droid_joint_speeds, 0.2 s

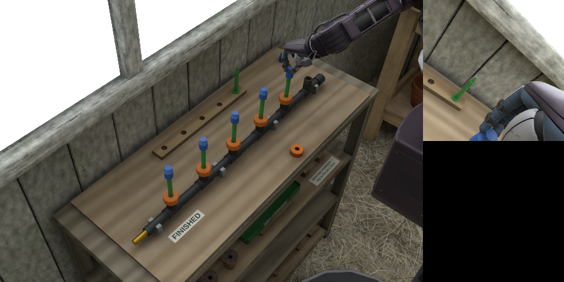R joints 131 40 -124 124 67 -70 96, 490 -126 1081, 10 -3 -99, 98 -16 10, 6, tips 11 30 104, 20 46 106, 5 51 104, -8 36 47, -18 35 42. Torso joints 664. Base. Camera -67 816 1960, 45 -50 -74, -74 -67 1

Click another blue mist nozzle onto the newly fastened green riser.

[-0.03, -0.01, -0.01, -0.02, -0.03, 0.01, 0.00, 1.00, 0.000, 0.000, 0.000, 0.000, 0.000, 0.000, 0.000, 0.000, 0.000, 0.000, 0.000, 0.000, 0.000, 0.000, 0.000, -0.001, 0.000, 0.000, 0.00]
